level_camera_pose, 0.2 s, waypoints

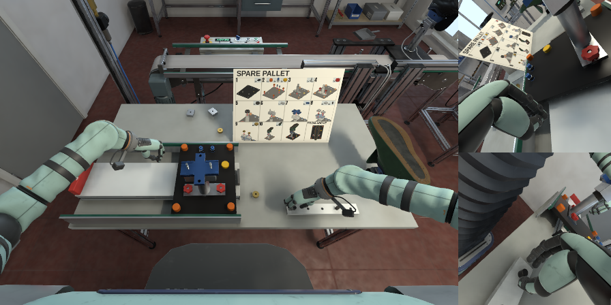R 229 675 240, 0 100 0, -100 0 0, 24, tips 13 21 104, 20 57 105, 6 58 105. L -249 598 384, 0 100 0, -87 0 -50, 0, tips 13 -37 100, 20 -38 104, 6 -40 103. Base. Head 0 54. Camera 717, 0 82 57, 100 0 0
R557669310500600500400500500024t500500500i500500500m500500500 L438650346500600500413500450000t500500500i500500500m500500500 B500500500 E500500

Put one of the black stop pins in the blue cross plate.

R557672310500600500400500500025t500500501 Lt499504501i501497502m498499502
